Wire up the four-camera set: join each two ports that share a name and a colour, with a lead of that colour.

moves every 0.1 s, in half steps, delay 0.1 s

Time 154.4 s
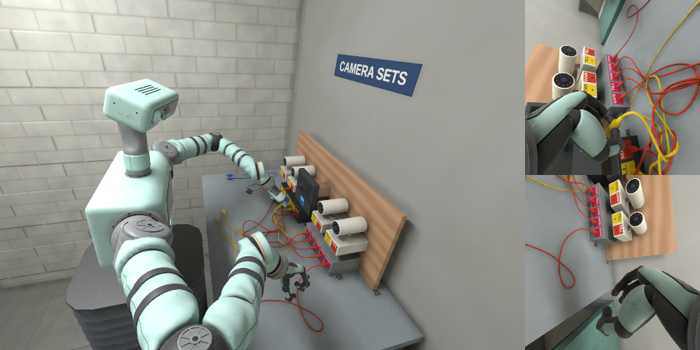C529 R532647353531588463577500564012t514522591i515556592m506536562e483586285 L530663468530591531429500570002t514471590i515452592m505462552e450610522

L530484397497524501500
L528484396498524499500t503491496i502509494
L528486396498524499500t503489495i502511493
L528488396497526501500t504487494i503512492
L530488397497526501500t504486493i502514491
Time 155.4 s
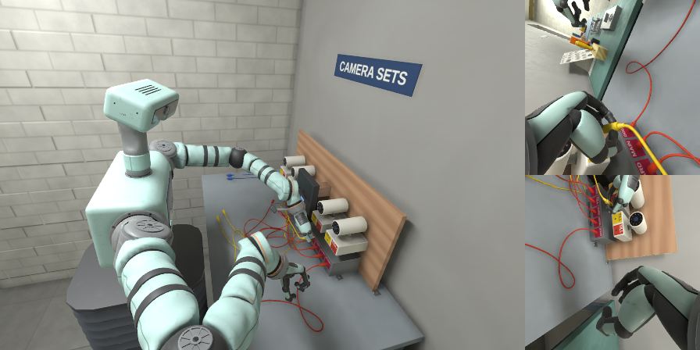C529 R532647353531588463577500564012t514522591i515556592m506536562e483586285 L554662420537592512471500596001t510471590i516454591m505462552e479613486

L541514501498506499500
L520508504
hold
hold
hold
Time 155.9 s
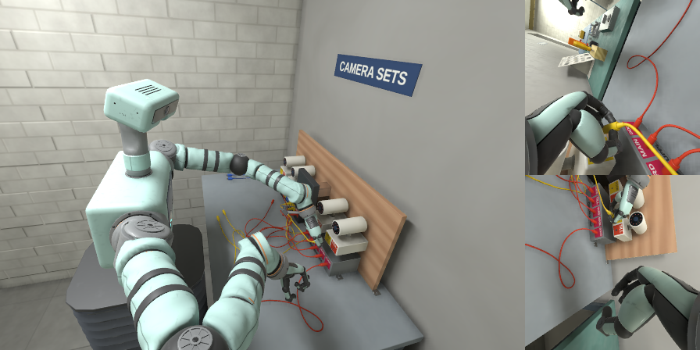C529 R532647353531588463577500564012t514522591i515556592m506536562e483586285 L559664420538592510474500597001t510471589i516453591m505462552e480616481

L499496502
hold
hold
Lt509483491
hold
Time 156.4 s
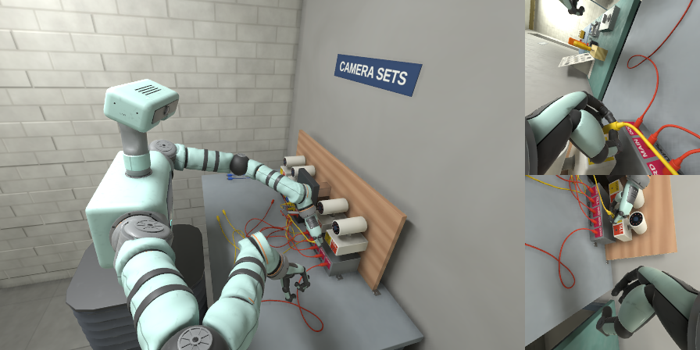C529 R532647353531588463577500564012t514522591i515556592m506536562e483586285 L560664419538592510474500597001t510471589i516453591m505462552e480616480

hold
hold
hold
hold
L497496503
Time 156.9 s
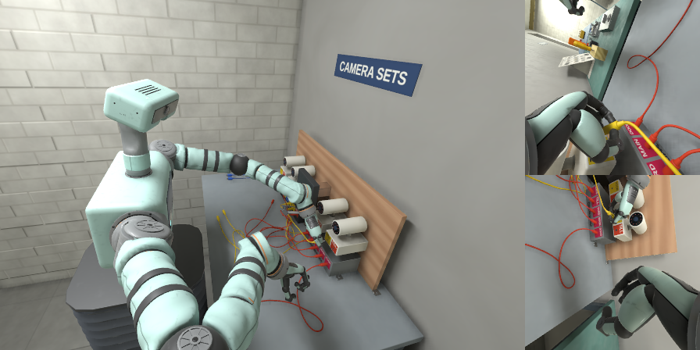C529 R532647353531588463577500564012t514522591i515556592m506536562e483586285 L560664419538592510474500597001t512471590i516453591m505462552e480616480

hold
hold
Lt508483491
hold
hold
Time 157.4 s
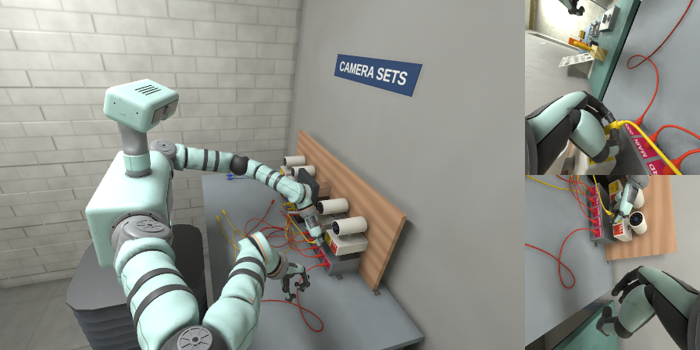C529 R532647353531588463577500564012t514522591i515556592m506536562e483586285 L559664419538592510474500597001t513471590i516453591m505462552e480616481

hold
hold
hold
hold
hold
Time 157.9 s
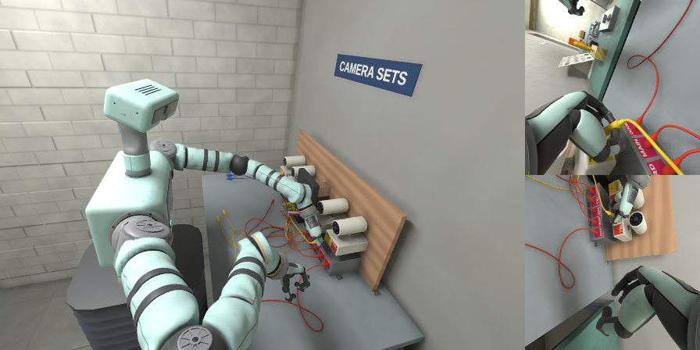C529 R532647353531588463577500564012t514522591i515556592m506536562e483586285 L559664419538592510474500597002t514472590i516453591m505462552e480616481

hold
hold
hold
hold
hold
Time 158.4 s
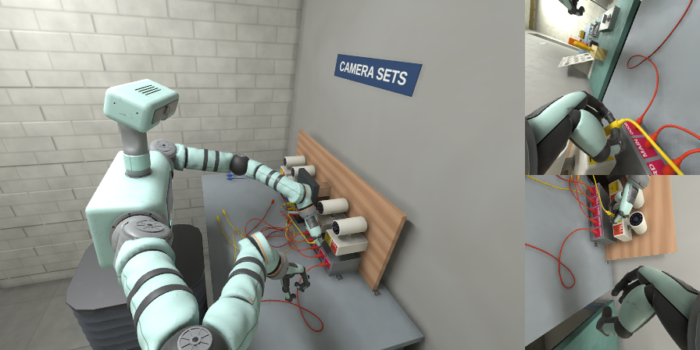C529 R532647353531588463577500564012t514522591i515556592m506536562e483586285 L559664419538592510474500597002t514472590i516453591m505462552e480616481

hold
L487508501
L475520498501500498500
L467536495502500496500
L461552494502498495500
L458568492501498494500
